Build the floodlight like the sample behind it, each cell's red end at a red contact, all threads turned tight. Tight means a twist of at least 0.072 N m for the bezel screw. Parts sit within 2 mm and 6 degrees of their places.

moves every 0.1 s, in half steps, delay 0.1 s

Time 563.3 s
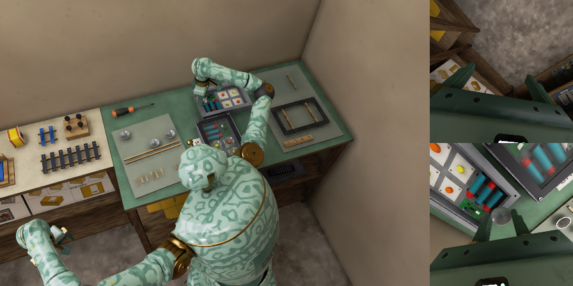C557 R504815509502600499474500403042e571783495 L378817331501600500444501417110e429750281

R587512580503522497500
R577518569501518498500
R561520552501514498500
R541518535501510498500
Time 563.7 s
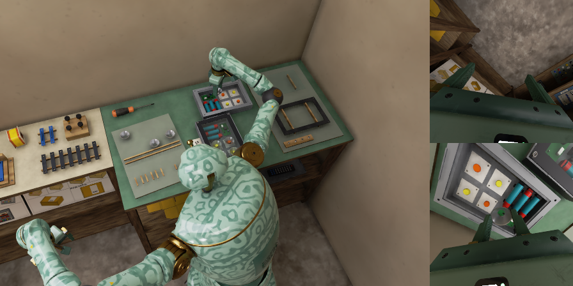C557 R521817526502600499460500408042e580787493 L378817331501600500444501417110e429750281

R521510518
hold
R503500500
R501500498
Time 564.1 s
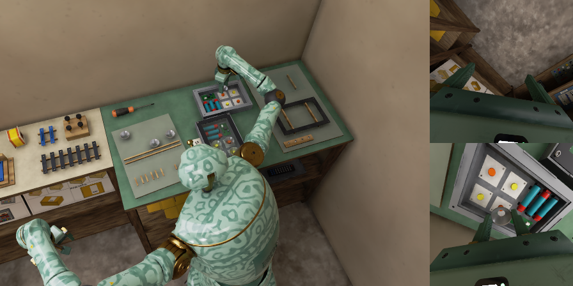C557 R527819531503600499456501410042e582788492 L378817331501600500444501417110e429750281

hold
R500504500
R500508500
R502510501
R503510500
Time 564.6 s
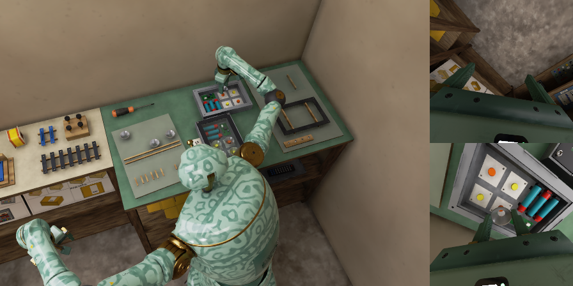C557 R527821531503600499456501410042e582789492 L378817331501600500444501417110e429750281

R503510500
R503512500
R500512500
R500510500
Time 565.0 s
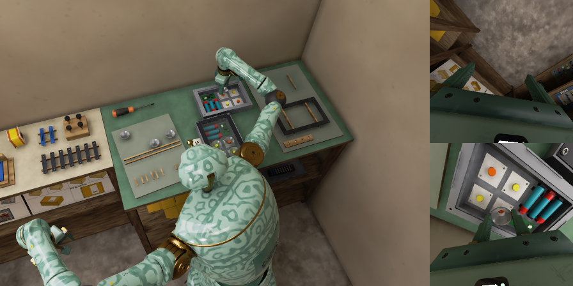C557 R527823531503600499456501410042e583789491 L378817331501600500444501417110e429750281

R500510500
R501510498
R501510498
R501510498
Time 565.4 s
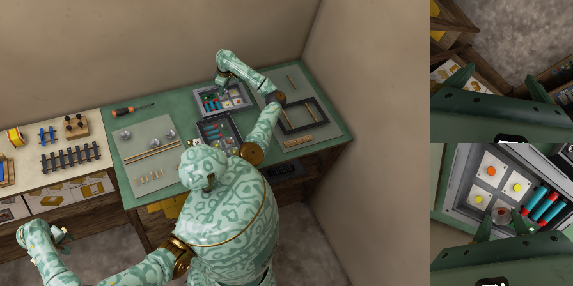C557 R527826531503600499456501410042e583790491 L378817331501600500444501417110e429750281

R500510500
R500510500
R502510501
R501508498
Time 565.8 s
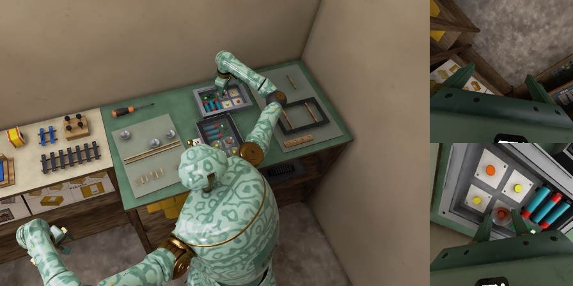C557 R527828531503600499456501410042e584790491 L378817331501600500444501417110e429750281

hold
R500500500500500500500
hold
hold
